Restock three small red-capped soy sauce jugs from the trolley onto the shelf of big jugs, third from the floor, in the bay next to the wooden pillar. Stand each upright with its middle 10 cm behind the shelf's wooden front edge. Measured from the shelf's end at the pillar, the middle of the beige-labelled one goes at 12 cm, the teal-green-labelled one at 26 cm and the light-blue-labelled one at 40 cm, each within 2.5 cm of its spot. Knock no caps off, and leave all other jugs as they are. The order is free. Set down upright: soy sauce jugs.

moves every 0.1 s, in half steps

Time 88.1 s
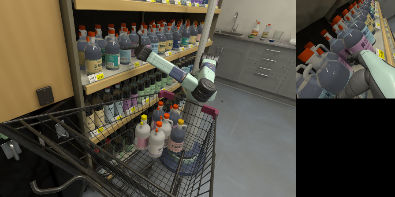C531 R476571531422521558560500580096t515488623i521606624m504607626r487607622l472604602e584597445

R460512532
R463510529
R468508525
R476506518
R485504511
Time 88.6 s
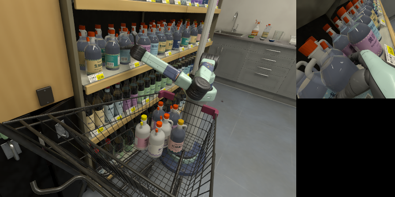C531 R469573536422521558560500580096t515488623i521606624m504607626r487607622l472604602e577597448

hold
hold
hold
Rt500505501i500495501m500494499r500494500l501496502
Rt500511501i500488501m500488500r500488500l501492505
Rt500514501i500486501m500488500r500489500
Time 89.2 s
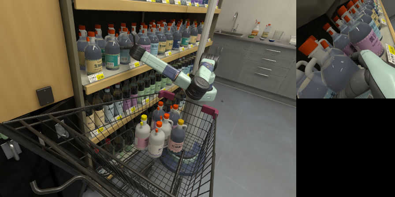C531 R468573537422521558560500580091t515493624i521599626m504600625r487600622l472600604e576596448

Rt500505501i500489500m500488500r500489500
Rt500507502i500501501m500501500r500498500l500498501
R500500500t500521502i500497501m500501500r500499500
Rt501533501i500491502m500499500r500498500
Ri500487501m500495500
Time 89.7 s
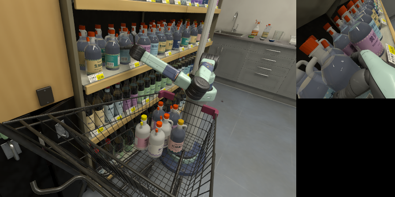C531 R468573536421521558559500580081t516499625i521595626m504595625r487596622l472595607e576596448

Rt500529499i500485501m500492500r500495500l500498501
Ri500484501
R501500502i499486501r501494501
hold
hold
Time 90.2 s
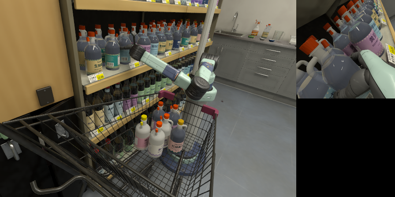C531 R468573536421521558560500580077t515501625i521592626m504593625r488594622l472593608e576596448

hold
hold
hold
Rm500495500r500496500
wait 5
R502496499
R505494496
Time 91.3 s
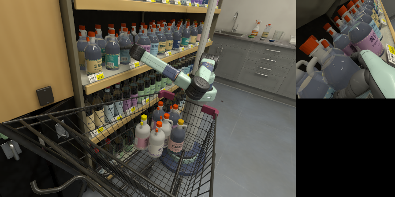C531 R468573536421521558560500580077t515501625i521592626m504593625r487594622l472593608e576596448

R510494492
R513494487
R516496484
R517496482
R519498481
